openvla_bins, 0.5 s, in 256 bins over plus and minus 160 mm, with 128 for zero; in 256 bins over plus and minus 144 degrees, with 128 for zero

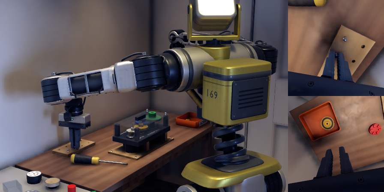R 147 -57 1985, 0 97 23, -69 17 -71, 16. L -259 183 1670, 0 97 23, -94 -8 34, 8. Base. Camera 600, 0 -97 -24

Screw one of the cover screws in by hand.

127 129 124 128 124 127 36 128 120 126 128 128 128 0 128 128 128
